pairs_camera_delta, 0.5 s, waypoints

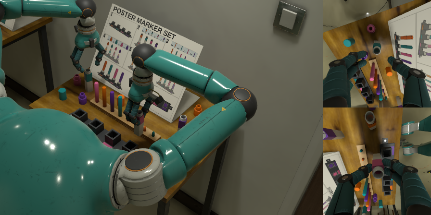R -71 29 1334, -9 74 66, -63 47 -62, 19, tips 0 -17 145, 12 19 146, -12 19 146. L -266 -158 1538, -7 73 68, 84 -33 44, 48, tips 0 33 145, 12 -32 147, -12 -32 147. Base. Camera 1069, 7 -73 -67

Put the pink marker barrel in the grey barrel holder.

R: position x=-87 y=-2 z=+16 rotation rx=-0.4 ry=-0.8 rz=+0.6 grip=-15 thumb thumb_x=+0 thumb_y=+12 thumb_z=-4 index index_x=+0 index_y=-10 index_z=-3 middle middle_x=+0 middle_y=-10 middle_z=-3 | L: position x=+0 y=+1 z=+1 rotation rx=-0.1 ry=+0.0 rz=+0.0 grip=+1 thumb thumb_x=+0 thumb_y=+0 thumb_z=+0 index index_x=+0 index_y=+0 index_z=+0 middle middle_x=+0 middle_y=+0 middle_z=+0 | base forward=+0 left=+0 turn_left=+0.0
